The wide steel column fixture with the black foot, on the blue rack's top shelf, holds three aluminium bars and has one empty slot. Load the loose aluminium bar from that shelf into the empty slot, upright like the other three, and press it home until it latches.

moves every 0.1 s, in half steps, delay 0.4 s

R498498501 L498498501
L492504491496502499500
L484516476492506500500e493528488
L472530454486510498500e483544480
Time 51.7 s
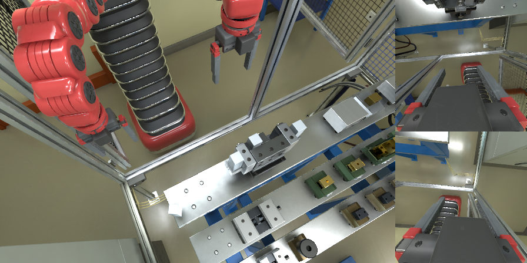C564 R443635306500600500411500454080e435568355 L518611345500600500411500454080e512549394

Re502500494 L460542432478514498500e475548480
Re500498494 L447548413471518498500e467558478
Re500498494 L440546401466520496500e460564480
Re500498494 L431544394461522497500e456566481
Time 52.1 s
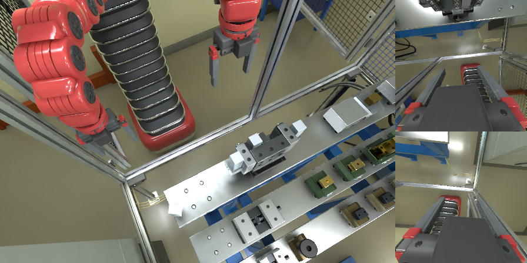C564 R443635306500600500411500454080e435569355 L516614341500600496410498457080e510553392

Re500498494 L429538389457522496500e453570482
L430532393457522496500e451578481
L429528395456522493500e443588483
L436524400456522493500e440594484
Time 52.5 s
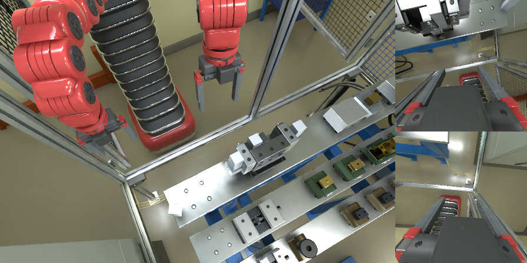C564 R443635306500600500411500454080e435568355 L507623324500598478405493469080e504563388

L441522405456520493500e439594488
L449520412456520493500e443594489
L458516417455518491500e443592494
R499498504 L465518427457516489500e447590495
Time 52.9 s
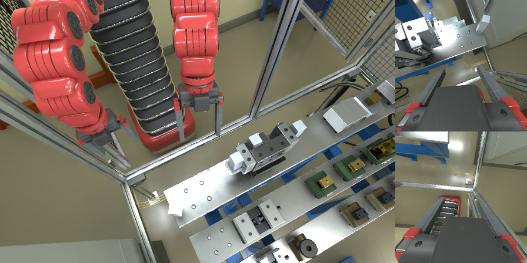C564 R443635306500600500411500454080e435568355 L495629305498590456402490484080e494577385

L471512437459512490500e452582498
L479510450463510491500e466570502
L480510463469508491500
L486504471473506492500
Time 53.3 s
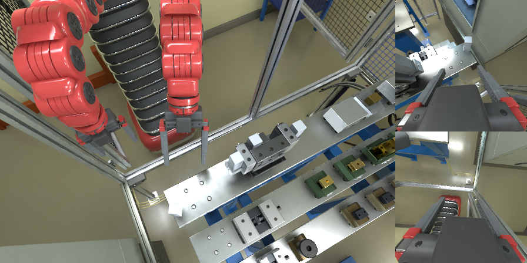C564 R443635306500600500411500454080e435568355 L487632289496576435400492498080e484592382

L487502480479506494500
L491498487484504497500e491530502
L493498494e490524497
hold
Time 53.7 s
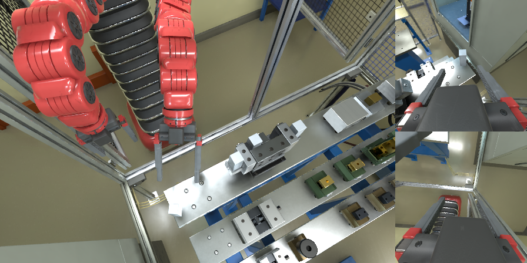C564 R443635306500600500411500454080e435568355 L483634281495563423400498505080e479602383

L498498499
L498498501498500499500
hold
hold
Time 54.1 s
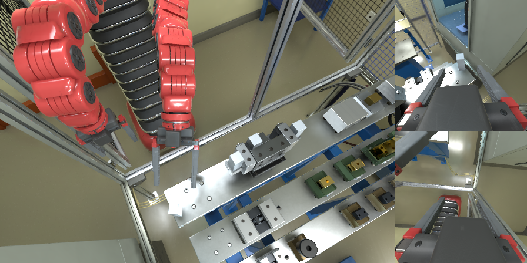C564 R443635306500600500411500454080e435568355 L483635279494558419400499507080e477606383

hold
hold
hold
L496496505
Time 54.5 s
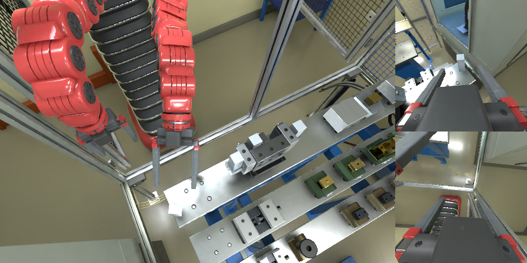C564 R443635306500600500411500454080e435568355 L482635279494557418400500506080e476606383

L496494505
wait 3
L497500489501500498464
L495504475
L494510458500498500500
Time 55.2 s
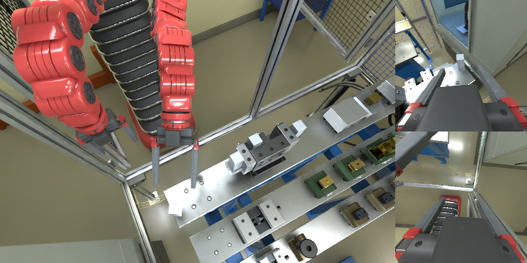C564 R443635306500600500411500454080e435568355 L482634280494557418400500506080e476606384

L496514451
L496512449
L501510456500498500500
L501506467
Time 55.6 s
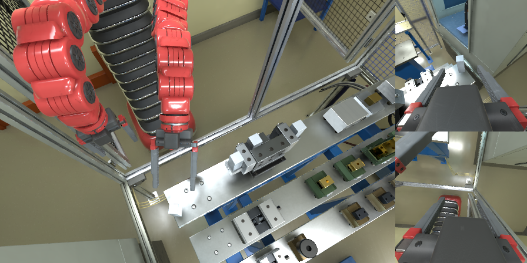C564 R443635306500600500411500454080e435568355 L481635276495558418400500507067e479604380

L501500475
L501496484499498502500
L501492490
hold
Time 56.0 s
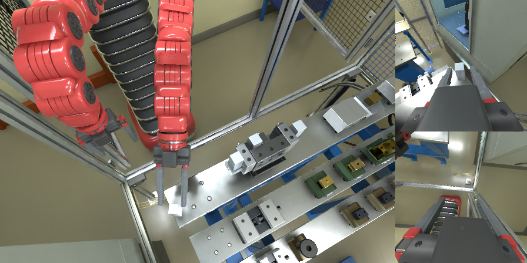C564 R443635306500600500411500454080e435568356 L481639267495558419400500506044e483595373

hold
hold
L496496505501500498460
L496496505500500500460
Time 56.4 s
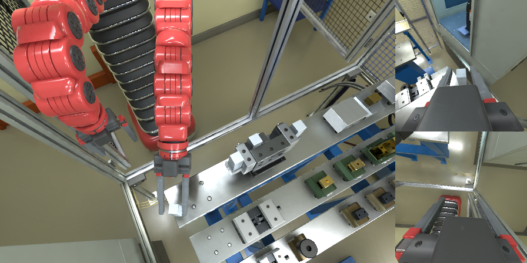C564 R443635306500600500411500454080e435568356 L481638263496557418400500505044e482591369

L499496504500500500460
L501498504500500500460
hold
hold
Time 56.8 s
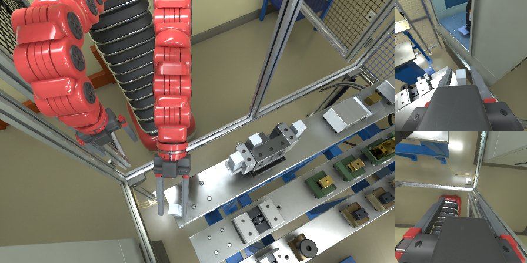C564 R443635306500600500411500454080e435568355 L481638263496558418400500505040e482591369

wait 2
L497484510
L497470516
L499450533498498499500e514484529
L503442553498494499500e517486547
L518444572500490500500e515502563
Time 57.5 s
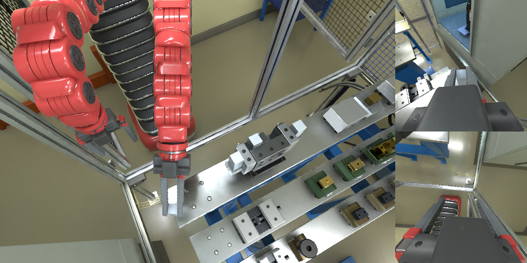C564 R443635306500600500411500454080e435568355 L481638263496558418400500505023e482591369

L530446580500486500500e505514566
L537446572499484502500e483530556
L539456558499484502500e456544535
L541472550500484500500e442548518
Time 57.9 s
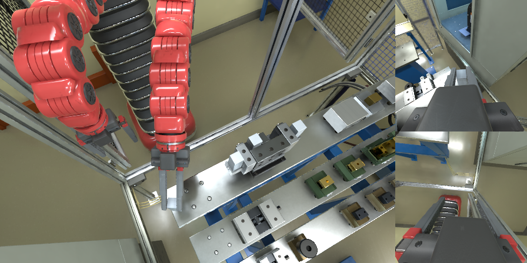C564 R443635306500600500411500454080e435568355 L482631269499557418400501502023e484589378

R498498501 L543484546501484498500e441540509
L545486547501482498500e448528507
L556482556502478499500e449522504
R499498504 L572476567502472499500e454520499
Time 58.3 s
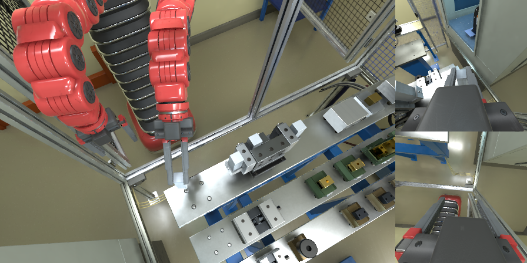C564 R443635306500600500411500454080e435568355 L488621281505557418400499494023e478595386

L585474578501468498500e466522496
Re500502494 L597472581501466498500e488516498
L606474578501468498500e512506502
L614476574501470498500
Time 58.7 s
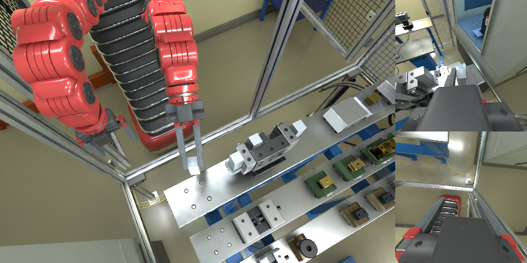C564 R443635306500600500411500454080e435568355 L498619290514557419401499483023e469600388

R501496502 L608484566502474499500
L599488559502480501500
L581490543500488500500
R497498503 L564494532
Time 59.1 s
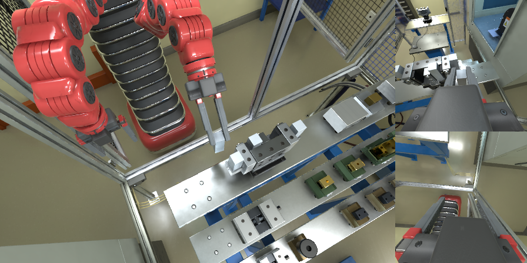C564 R443635306500600500411500454080e435569355 L515614304529557423407500464023e469602388

L542496521
L523496513
hold
hold
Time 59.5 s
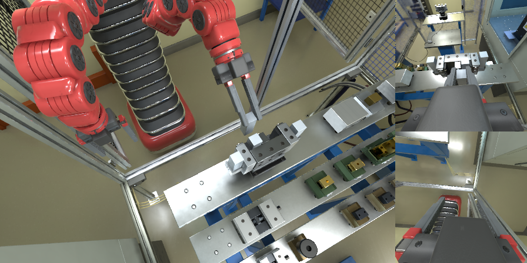C564 R443635306500600500411500454080e435568355 L532612313537557427411500454023e477602390

hold
L505498491
L512498481
R499498502 L516496474500500500500
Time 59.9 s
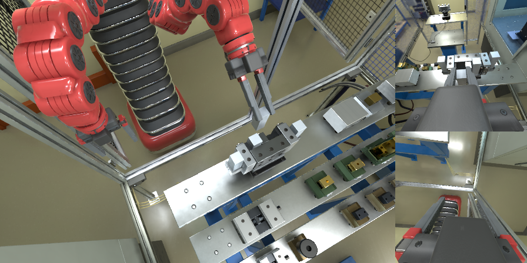C564 R443635306500600500411500454080e435569355 L537612315537557427411500454023e480602390

L517492470
L515494469
L514498473
L510502480
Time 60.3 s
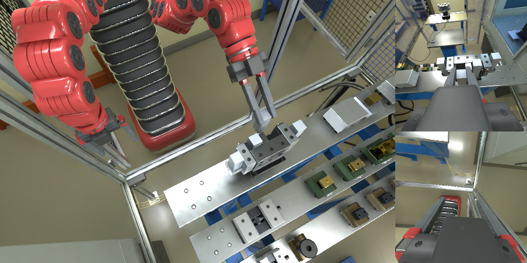C564 R443635306500600500411500454080e435569355 L539613312538558428411500454023e483601390

L506504487500500500500
L506506495
L502512499
L500516500
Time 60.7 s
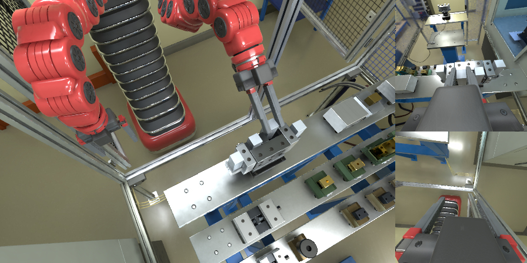C564 R443635306500600500411500454080e435569355 L541613306537558428411500454023e489600389

L498518499
L498518499
L499522502
hold
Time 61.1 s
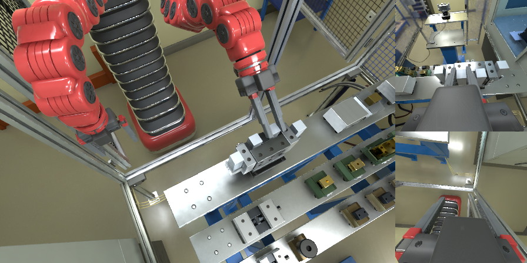C564 R443635306500600500411500454080e435569355 L542616305537558428411500454023e490601389

L500522500
hold
hold
L498510501
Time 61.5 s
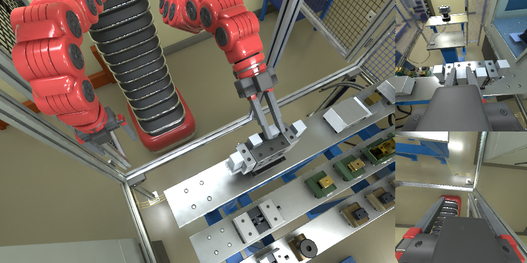C564 R442635307500600500411500454080e435568355 L542616305538556427411500454023e489603389

L497500503
L497494503
L497492503
hold
hold
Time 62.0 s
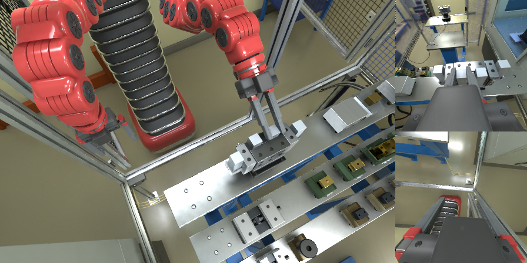C564 R443635306500600500411500454080e435569355 L542616305538556427411500454023e489602389

L497492503500500500517
L497494503
hold
L497498503
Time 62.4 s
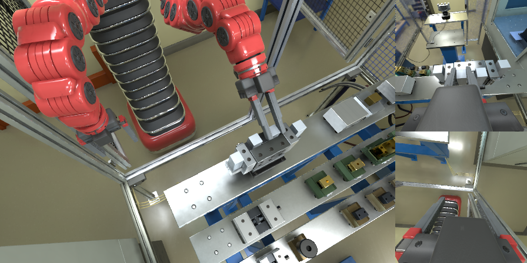C564 R443635306500600500411500454080e435569355 L542616305537558428411500454023e490601389

L496486507
L491472516
L481448536
L471432556
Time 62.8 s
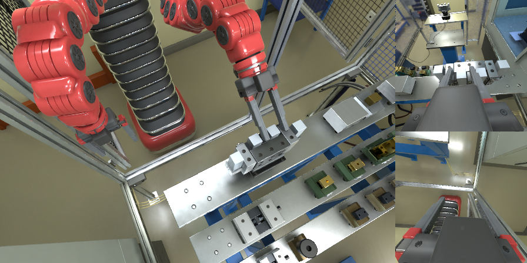C564 R443635306500600500411500454080e435569355 L542616305537558428411500454040e490601389

L465434561
L469448553
L482470532
L491490516
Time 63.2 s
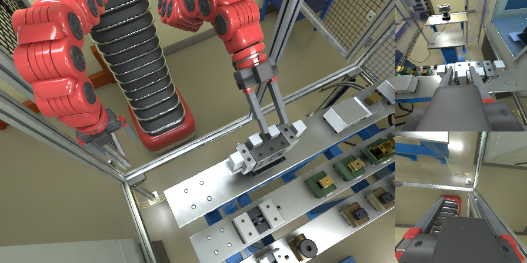C564 R443635306500600500411500454080e435568355 L540609310537558427411500454040e485598389

hold
hold
hold
hold
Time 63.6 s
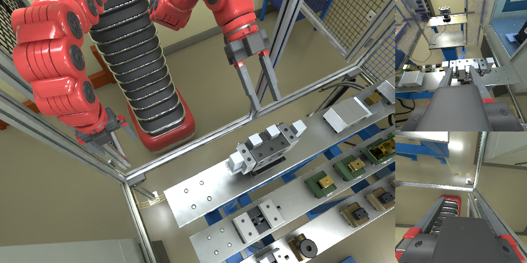C564 R443635306500600500411500454080e435569355 L536602317537558427411500454040e480595389

hold
hold
hold
hold
hold
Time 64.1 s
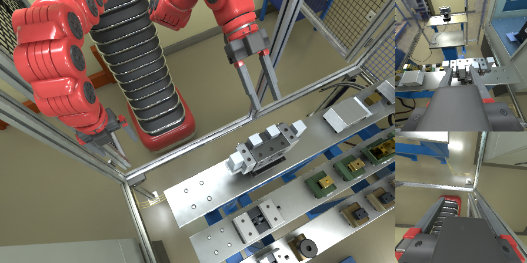C564 R443635306500600500411500454080e435569355 L536602317537558428411500454040e480595389

hold
hold
hold
hold
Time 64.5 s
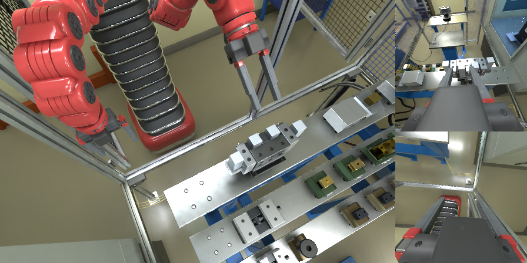C564 R443635306500600500411500454080e435569355 L536602317537558428411500454040e480595389

hold
hold
hold
hold
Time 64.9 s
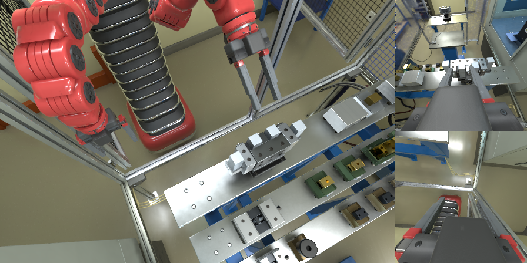C564 R443635306500600500411500454080e435569355 L536602317537558428411500454040e480595389

done
